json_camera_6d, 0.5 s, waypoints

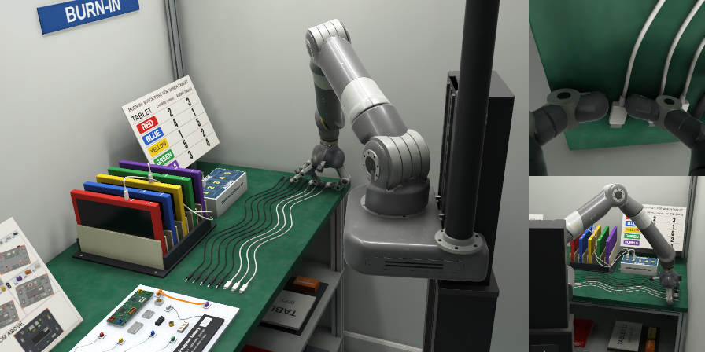R 221 38 1936, 4 81 59, -90 -23 38, 14, tips 0 -20 158, 30 123 159, 0 17 160, -30 125 157. Base. Camera 854, -6 -91 -41
{"arm": {"position": [0.221, 0.038, 1.936], "rotation": [-0.441, 0.540, -0.717, -0.897, -0.231, 0.377], "gripper": 0.014, "thumb": [0.000, -0.020, 0.158], "index": [0.030, 0.123, 0.159], "middle": [0.000, 0.017, 0.160], "ring": [-0.030, 0.125, 0.157]}, "base": [0.000, 0.000, 0.000]}

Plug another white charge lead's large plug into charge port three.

{"arm": {"position": [0.218, 0.033, 1.942], "rotation": [-0.574, 0.567, -0.592, -0.810, -0.286, 0.512], "gripper": 0.013, "thumb": [0.000, -0.019, 0.158], "index": [0.030, 0.126, 0.155], "middle": [0.000, 0.017, 0.160], "ring": [-0.030, 0.125, 0.157]}, "base": [0.000, 0.000, 0.000]}
